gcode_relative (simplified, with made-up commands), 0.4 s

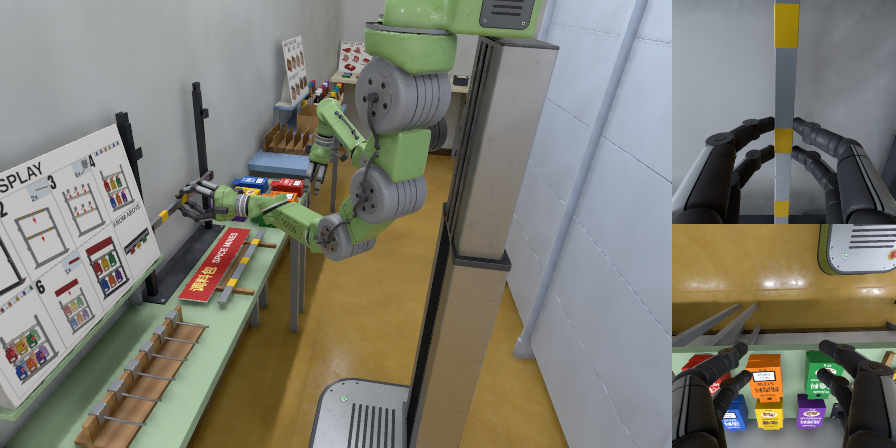R 329 -460 120, 17 0 -99, 0 100 0, 79, tips 18 -48 147, 18 47 147, -18 47 147, -18 -47 147. L 618 -99 190, 100 0 -1, -1 0 -100, 14, tips 18 15 146, 18 -16 146, -18 -16 146, -18 15 146. Base. Camera 97 903 698, 10 -88 -47, -99 -14 6

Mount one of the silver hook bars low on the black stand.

T1 G91 G1 X0.0 Y0.0 Z0.0 A0.0 B0.0 C0.0 S78.8
T2 G91 G1 X-0.3 Y0.0 Z-1.0 A0.0 B0.0 C0.0 S25.4
T2 M100 (thumb) 0.0 13.8 2.7
T2 M100 (index) 0.0 -16.2 3.5
T2 M100 (middle) 0.0 -16.1 3.5
T2 M100 (ring) 0.0 16.9 3.7
